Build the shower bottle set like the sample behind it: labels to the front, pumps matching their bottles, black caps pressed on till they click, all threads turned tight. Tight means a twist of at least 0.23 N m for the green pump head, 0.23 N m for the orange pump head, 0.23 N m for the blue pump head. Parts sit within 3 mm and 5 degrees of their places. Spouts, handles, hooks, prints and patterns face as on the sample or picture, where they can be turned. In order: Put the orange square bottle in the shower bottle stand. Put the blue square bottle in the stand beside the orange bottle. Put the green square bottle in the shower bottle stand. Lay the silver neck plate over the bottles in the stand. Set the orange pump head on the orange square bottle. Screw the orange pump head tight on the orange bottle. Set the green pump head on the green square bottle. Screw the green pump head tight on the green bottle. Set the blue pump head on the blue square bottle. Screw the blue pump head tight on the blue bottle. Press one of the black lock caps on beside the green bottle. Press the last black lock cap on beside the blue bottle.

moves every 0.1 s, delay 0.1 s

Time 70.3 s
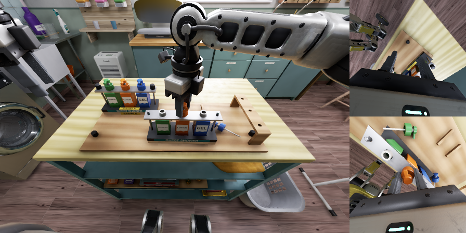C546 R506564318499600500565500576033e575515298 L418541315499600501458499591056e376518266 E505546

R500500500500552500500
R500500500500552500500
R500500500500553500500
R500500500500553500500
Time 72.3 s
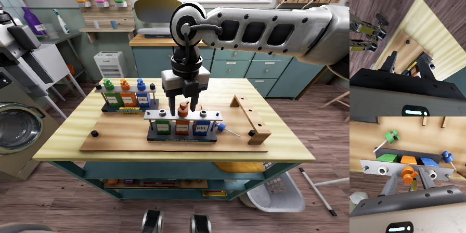C546 R506564318500600500588500548056e575513298 L418540315499600501458499591056e376518266 E505546

R500500500500450500500
R500501500500449500500
R500500500500449500500
R500500500500449500500
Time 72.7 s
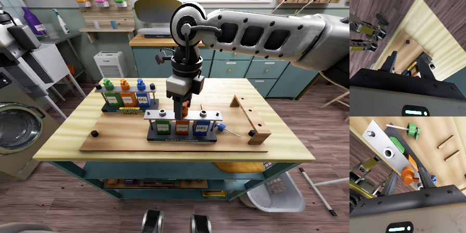C546 R506564318500600500530500595056e575516298 L418540315499600501458499591056e376518266 E505546

R500500500500449500500e499503501
R500500500500449500500
R500500500500449500500
R500500500500452500500
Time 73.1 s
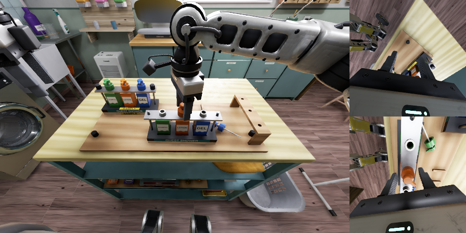C546 R506564318500600500455500589056e575518299 L418541315499600501458499591056e376518266 E505546

R500500500500466500500
R500500500500482500500
R500500500500492500500
hold
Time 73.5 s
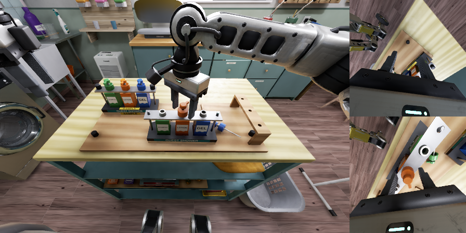C546 R506564318500600500427500568056e575519299 L418541315499600501458499591056e376518266 E505546

hold
R500500500500501500473
hold
hold
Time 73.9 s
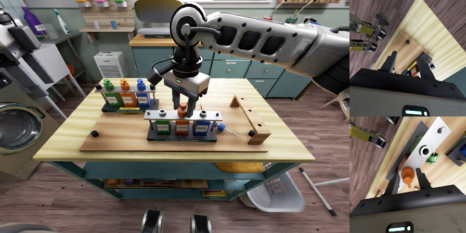C546 R506564318500600500427500568033e575519299 L418541315499600501458499591056e376518266 E505546

hold
hold
R500500500500500500495
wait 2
R500500500500521500490
R500500500500543500500
R500500500500550500500
